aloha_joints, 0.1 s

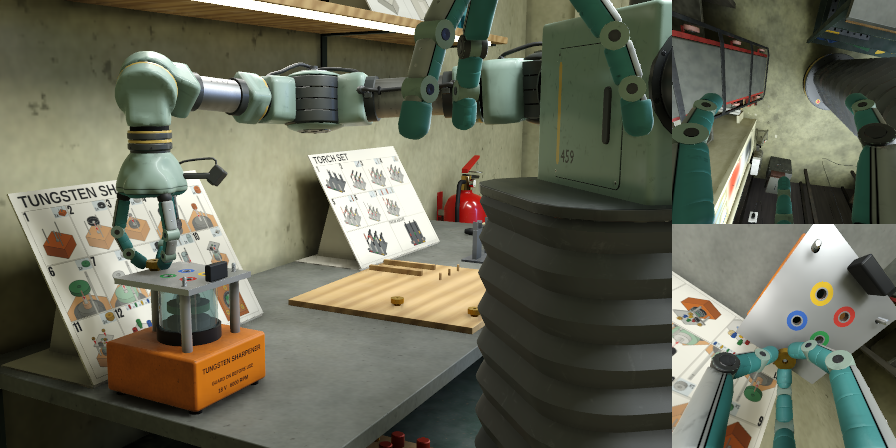R joints 86 30 -80 66 -136 117 117, 620 -239 179, 0 0 -100, 51 86 0, 17, tips 0 -16 146, 17 4 145, -14 9 146. L joints -10 124 28 117 -86 105 -85, 346 358 387, 0 0 -100, 0 -100 0, 142, tips 0 82 147, 71 -41 147, -71 -41 147. Torso joints 448. Base. Camera 537 853 397, -16 -98 -16, -99 16 0
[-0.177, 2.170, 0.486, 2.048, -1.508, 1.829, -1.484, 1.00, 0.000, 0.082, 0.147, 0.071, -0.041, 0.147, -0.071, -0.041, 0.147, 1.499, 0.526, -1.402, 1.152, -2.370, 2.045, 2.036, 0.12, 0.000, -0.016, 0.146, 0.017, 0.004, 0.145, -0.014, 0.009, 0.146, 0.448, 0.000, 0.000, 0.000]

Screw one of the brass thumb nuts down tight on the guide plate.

[-0.181, 2.171, 0.487, 2.046, -1.508, 1.827, -1.485, 1.00, 0.000, 0.082, 0.147, 0.071, -0.041, 0.147, -0.071, -0.041, 0.147, 1.478, 0.518, -1.352, 1.136, -2.428, 2.085, 2.364, 0.02, 0.000, -0.001, 0.138, -0.007, 0.002, 0.134, 0.002, -0.008, 0.133, 0.448, 0.000, 0.000, 0.000]
